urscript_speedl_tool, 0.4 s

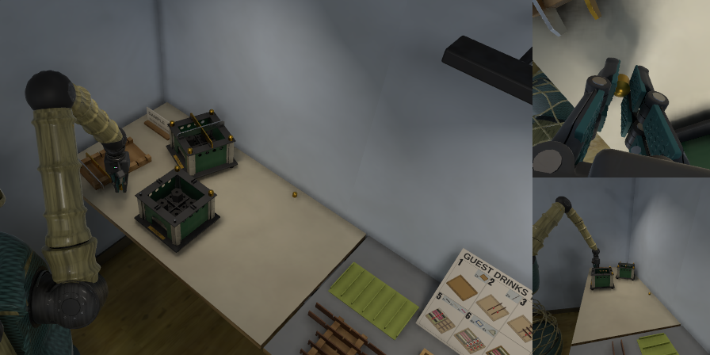R -420 1487 1354, 0 100 0, 100 0 8, 14. Base. Camera 2332, 6 72 69, 100 -8 0

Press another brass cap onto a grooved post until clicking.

speedl(in_tool([-0.084, 0.058, -0.188, 0.00, -0.01, 0.34]), a=5)
rq_move(255)
set_base([0.000, 0.000, 0.000])
